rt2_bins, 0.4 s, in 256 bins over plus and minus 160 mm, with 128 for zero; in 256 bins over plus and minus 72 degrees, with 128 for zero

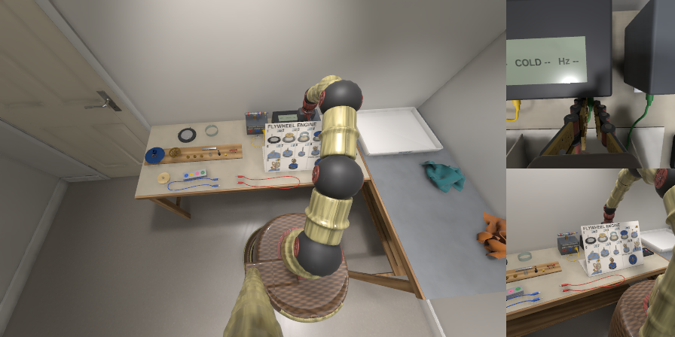R 735 -179 53, 0 1 -100, 0 -100 -1, 10. Base. Camera 43 184 927, 45 -4 -89, -8 -100 0

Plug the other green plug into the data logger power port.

0 135 128 130 128 128 128 255 128 128 128
